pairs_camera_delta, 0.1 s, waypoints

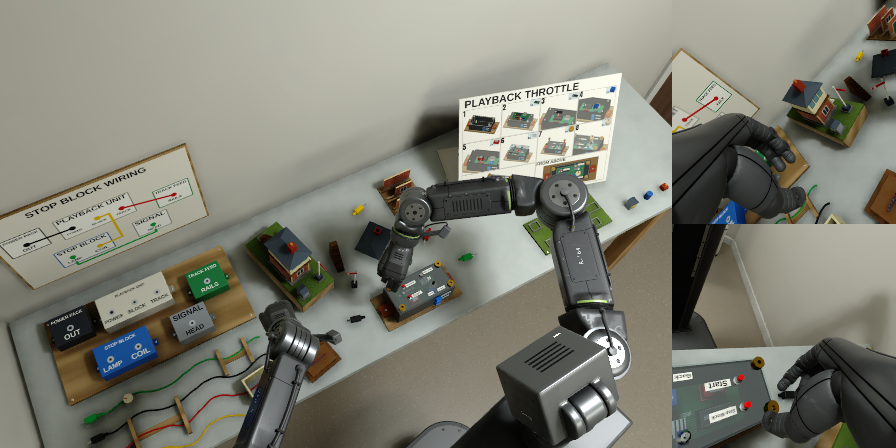R 139 130 1417, -1 49 87, -38 81 -45, 14, tips 12 21 104, 13 58 105, 5 37 63, -8 34 56, -18 33 50. L -97 206 1228, -2 48 88, 35 82 -45, 24, tips 13 -21 104, 20 -57 105, 5 -58 105, -8 -34 55, -18 -33 50. Base. Camera 2256, 2 -49 -87

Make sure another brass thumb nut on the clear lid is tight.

R: position x=-15 y=+11 z=+16 rotation rx=+0.2 ry=-1.1 rz=-0.8 grip=+1 thumb thumb_x=+0 thumb_y=+0 thumb_z=+0 index index_x=+0 index_y=+0 index_z=+0 middle middle_x=+0 middle_y=+0 middle_z=+0 ring ring_x=+0 ring_y=+0 ring_z=-1 little little_x=+0 little_y=+0 little_z=+0 | L: position x=+1 y=+0 z=+0 rotation rx=-0.2 ry=+0.0 rz=-0.3 grip=+1 thumb thumb_x=+0 thumb_y=+0 thumb_z=+0 middle middle_x=+0 middle_y=+0 middle_z=+0 ring ring_x=+0 ring_y=+0 ring_z=-1 little little_x=+0 little_y=+0 little_z=+0 | base forward=+0 left=+0 turn_left=+0.0
